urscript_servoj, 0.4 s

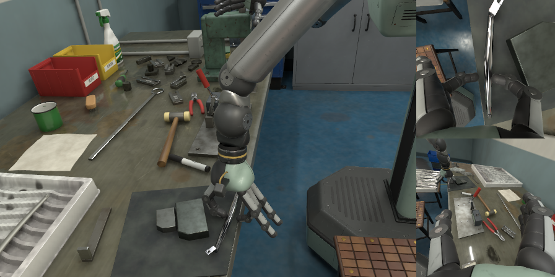R joints 34 30 -19 122 -63 -13 141, 542 15 300, 40 88 -26, 90 -32 30, 126, tips 0 -75 145, 23 74 147, 0 74 147, -23 74 147. L joints -57 126 3 85 -37 10 -73, 466 640 5, 3 24 -97, 99 -17 -1, 20, tips 0 19 129, 23 -98 133, 0 -19 130, -23 -99 133. Torso joints 628. Camera 341 1157 559, 25 -81 -53, -97 -23 -10
servoj([0.6019, 0.5205, -0.3363, 2.1342, -1.0934, -0.2251, 2.4646]) # right
rq_move(0) # right
set_thumb([0.000, -0.075, 0.145]) # right
set_index([0.023, 0.074, 0.147]) # right
set_middle([0.000, 0.074, 0.147]) # right
set_ring([-0.023, 0.074, 0.147]) # right
servoj([-0.9882, 2.1956, 0.0555, 1.4758, -0.6499, 0.1811, -1.2803]) # left
rq_move(214) # left
set_thumb([0.000, 0.019, 0.129]) # left
set_index([0.023, -0.098, 0.133]) # left
set_middle([0.000, -0.019, 0.130]) # left
set_ring([-0.023, -0.099, 0.133]) # left
set_torso([0.628])

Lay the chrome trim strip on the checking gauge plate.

servoj([0.6024, 0.5204, -0.3363, 2.1345, -1.0937, -0.2250, 2.4654]) # right
servoj([-0.9876, 2.1958, 0.0543, 1.4767, -0.6507, 0.1802, -1.2805]) # left
rq_move(227) # left
set_thumb([0.000, 0.016, 0.129]) # left
set_index([0.023, -0.103, 0.129]) # left
set_middle([0.000, -0.014, 0.131]) # left
set_ring([-0.023, -0.103, 0.129]) # left
